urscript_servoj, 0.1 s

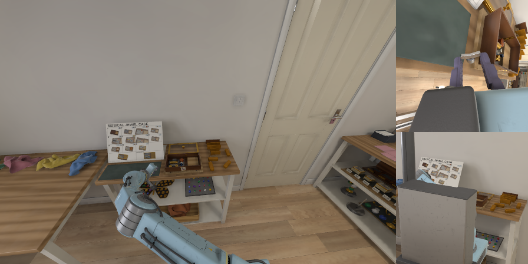R joints -62 78 -41 58 -36 42 24, 679 416 839, 77 -32 -56, 29 -61 74, 31. Torso joints 525. Base. Camera 29 176 1535, 85 -8 -52, -10 -100 0
servoj([-1.0836, 1.3630, -0.7171, 1.0171, -0.6342, 0.7404, 0.4260])
rq_move(147)
set_torso([0.525])
set_base([0.000, 0.000, 0.0000])

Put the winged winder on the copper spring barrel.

servoj([-1.0789, 1.4017, -0.7648, 0.9298, -0.5526, 0.8322, 0.6460])
rq_move(179)
